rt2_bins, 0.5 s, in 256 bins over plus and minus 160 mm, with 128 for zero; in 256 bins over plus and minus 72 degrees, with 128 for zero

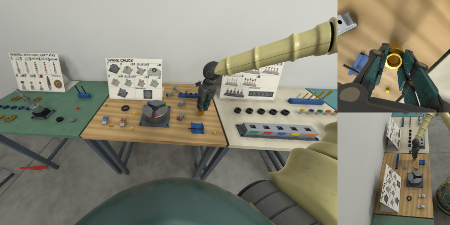R 580 -360 952, 0 -1 -100, 0 -100 1, 27. Base. Head -15 45. Camera 129 -23 1424, 68 -18 -71, -26 -97 0

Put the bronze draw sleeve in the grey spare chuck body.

0 151 206 163 128 128 128 218 128 128 128 128 128
